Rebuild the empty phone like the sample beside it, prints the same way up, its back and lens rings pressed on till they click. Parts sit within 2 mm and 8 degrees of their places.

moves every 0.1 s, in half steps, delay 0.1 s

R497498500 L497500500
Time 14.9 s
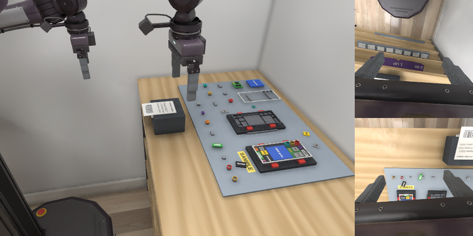C536 R505579390500600500470500595110e472484329 L425598447500600500470500595110e337565459

R495498488
R493498471
R488498446 L497498500
R485498422
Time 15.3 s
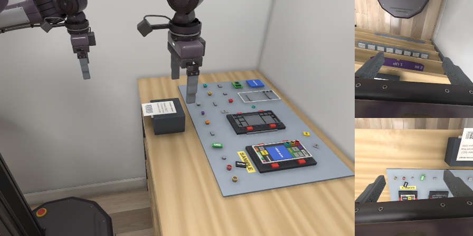C536 R504579386500600500470500595110e471484327 L425598447500600500470500595110e337565459

R483498404
R480500396e457498418
R479500397
R483498404
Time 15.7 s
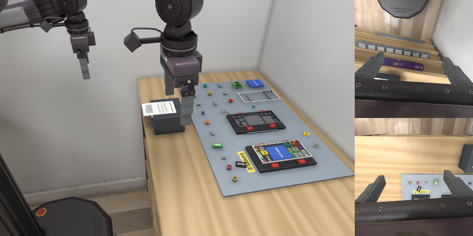C536 R501579364500600500470500595110e463484310 L425597447500600500470500595110e337565459

R485498422
R487498441
R490498460
R494498476
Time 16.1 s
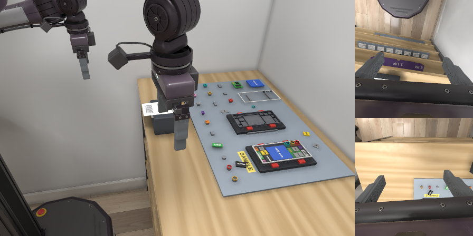C536 R498579348500600500470500595110e454486296 L425597447500600500470500595110e337565459

R496498490
hold
hold
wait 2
R496496501
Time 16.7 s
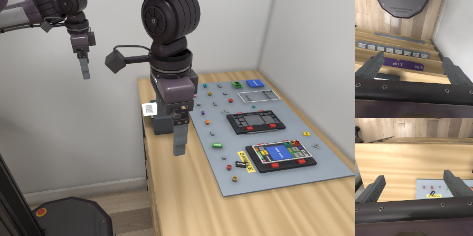C536 R498579346500600500470500595110e451487294 L425598447500600500470500595110e337565459

R493496501
hold
hold
hold
B500500502
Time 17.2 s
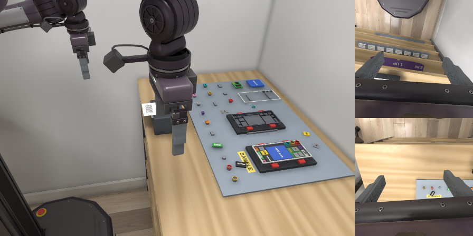C536 R497579346500600500470500595110e451487294 L425597447500600500470500595110e337565459

B502499508
B504497517
B505496526
B506496534
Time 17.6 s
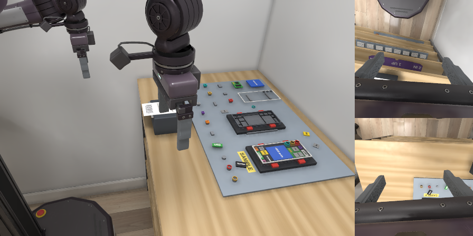C536 R500579350500600500467500594110e455487296 L424597449500600500467500594110e337565458

B508495542
B510493549
B512492555
R499498501 B513492561
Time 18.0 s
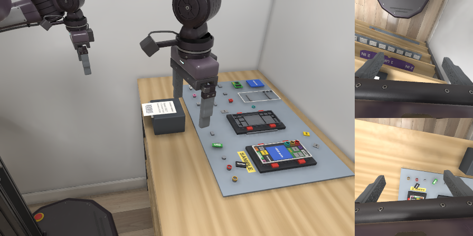C536 R510579368500600500454500589110e471487307 L421597455500600500454500589110e334565452

B514492566
B514491571
B515491575
B516491577
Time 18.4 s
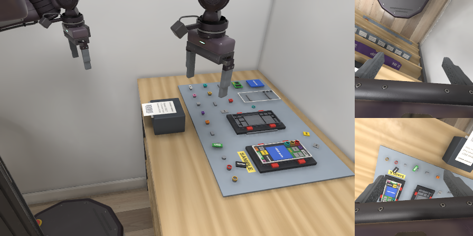C536 R520579397500600500437500577110e494487328 L415598463500600500437500577110e330565443

B517490579
B517490581
B516490582
B516490580
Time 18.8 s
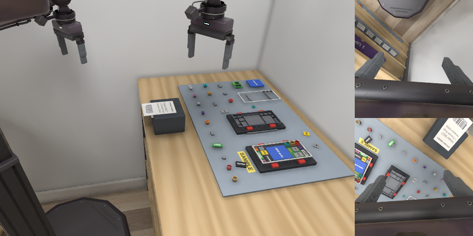C536 R524579433500600500420500559110e515487359 L406598472500600500420500560110e328565431

B516490579
B516490576
B515491572
B514491568
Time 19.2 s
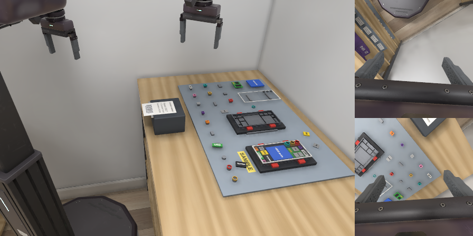C536 R519579468500600500408500539110e528487395 L395597477500600500408500539110e329565419

B513492563
B512493559
B510494552
B509494544
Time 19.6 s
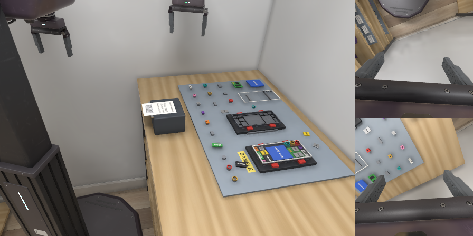C536 R509579494500600500402500520110e532487425 L386598480500600500402500520110e332565410

B507495537
B506496529
B504497521
B502498513
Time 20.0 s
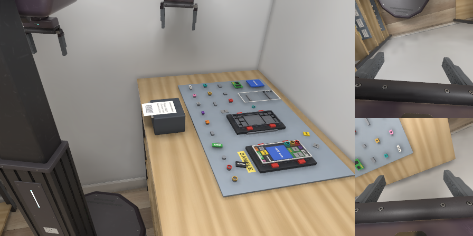C536 R502579508500600500400500510110e531487443 L380598480500600500400500510110e335565405

hold
hold
hold
hold
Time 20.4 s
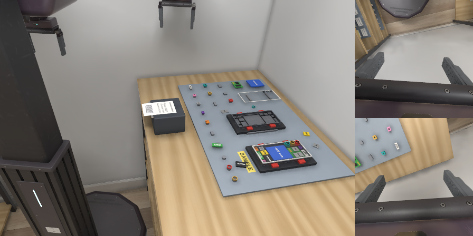C536 R500579509500600500400500508110e531487446 L379597480500600500400500508110e335565403

hold
hold
R499506499e500508503 L499506499e501508501
R497518497e500520503 L497518497e501520501
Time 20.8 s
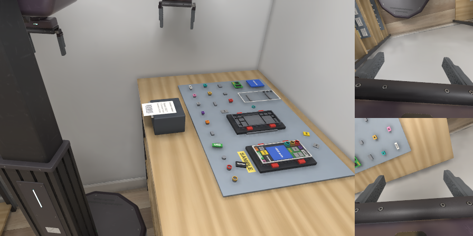C536 R500579509500600500400500508110e531487447 L379598480500600500400500508110e335565404

R497530497e499532501 L497532497e501534501
R497538497e498538504 L497542497e501540501
R499548499e498542504 L497550497e500542500
R497548500e498544504 L499550499e501542501
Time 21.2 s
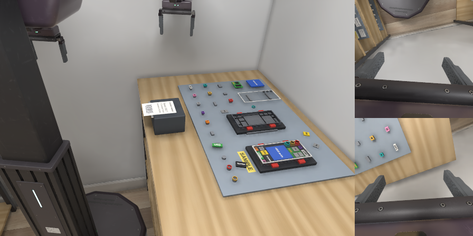C536 R500586509500600500400500508110e531493447 L379604480500600500400500509110e335571403

R497542497e498542504 L499542499e503542503
R497538497e499540501 L499538499e503542503
R497538497e500540503 L497538497e503542503
R497534497e499540501 L497536497e503542503
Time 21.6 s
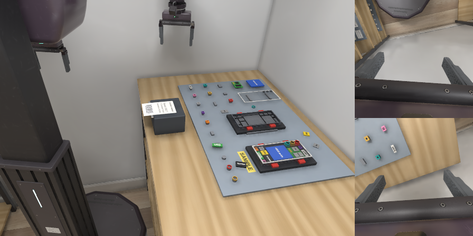C536 R500597509500600500400500508110e531502447 L379616480500600500400500508110e335580403

R499534499e500540503 L497536500e503542503
R499536499e498540504 L497538500e503542503
R499540499e498540504 L499542499e503542503
R496540498e498540504 L499542499e501542501
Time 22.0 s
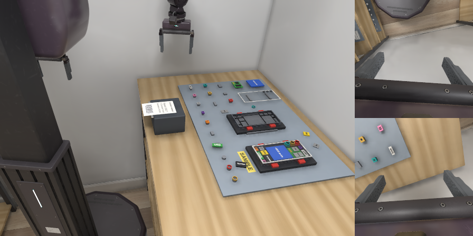C536 R500606509500600500400500508110e531511447 L379624480500600500400500509110e335589403

R496538498e500540503 L497538497e503542503
R497538497e499540501 L497538497e503542503
R499536499e499540501 L499538499e503542503
R499528499e500538500 L499530499e504542504
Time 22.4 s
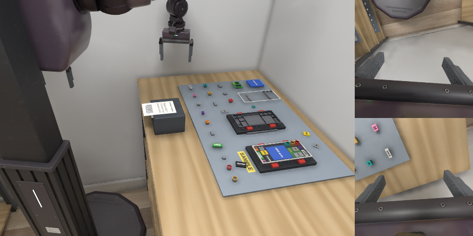C536 R500615509500600500400500508110e531520447 L379634480500600500400500508110e335598403

R499516499e500528500 L499518499e504534504
hold
hold
hold
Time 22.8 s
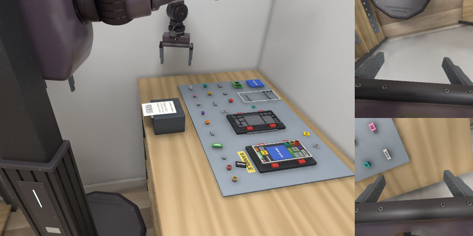C536 R500618509500600500400500508110e531526446 L379637480500600500400500508110e335604404

hold
hold
R521502499500498500500
R550504501500494500500
R581506502500490500500
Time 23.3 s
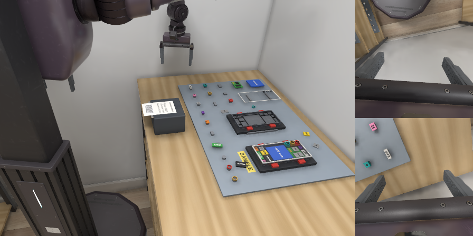C536 R502618509500600500400500508110e531526446 L379637480500600500400500508110e335604404

R605508504500486500500
R620510504501484499500e505502485
R627512505501484499500
R631510507501484499500
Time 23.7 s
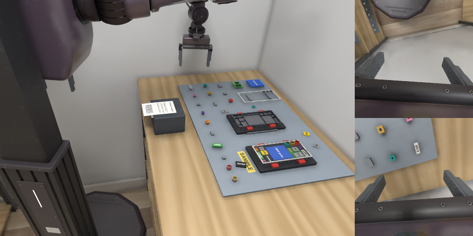C536 R524621510499600500400499498110e533528441 L379637480500600500400500509110e335604404

R630510505499482499500
R623510504500484497500
R610508505501486499500
R588506504501488499500
